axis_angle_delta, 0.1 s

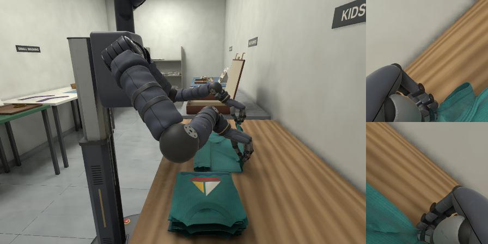R 491 -182 63, 18 -4 -98, 97 -19 18, 0, tips 14 41 125, 21 52 126, 5 52 127, -13 47 122, -28 49 110. L 590 131 106, 15 -5 -99, -93 34 -16, 0, tips 15 -38 125, 22 -50 126, 5 -50 126, -13 -47 121, -28 -49 110. Base. Camera 181 -907 443, 9 95 -29, 99 -10 -2

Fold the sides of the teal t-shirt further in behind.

right position: -1.0 0.1 0.2; rotation: -0.21 -0.98 0.01 2.3; thumb: 0.6 4.1 -2.2; index: -0.2 -2.1 -1.1; middle: 0.0 -1.4 -0.8; ring: 0.0 0.0 0.0; little: 0.0 0.0 0.0
left position: -2.3 0.5 0.4; rotation: -0.12 -0.34 0.93 4.3; thumb: 0.5 -4.0 -2.2; index: -0.4 2.3 -1.2; middle: 0.0 1.2 -0.7; ring: 0.0 0.0 0.0; little: 0.0 0.0 0.0
base: 0.0 0.0 0.0
